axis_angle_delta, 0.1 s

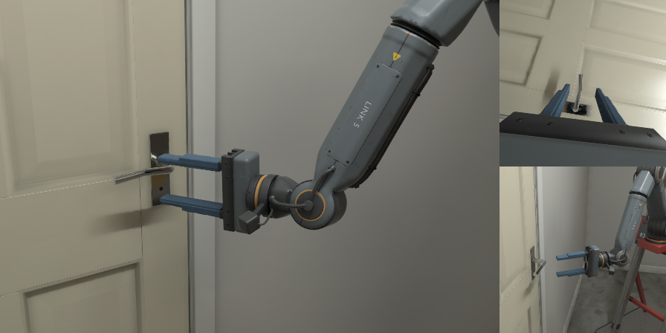R 806 70 1028, 96 -26 -2, 3 4 100, 64. Camera 521 936 1330, 15 -94 -29, -99 -17 2

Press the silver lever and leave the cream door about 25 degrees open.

position: 2.6 -0.9 -0.2; rotation: -0.72 0.69 0.00 2.1
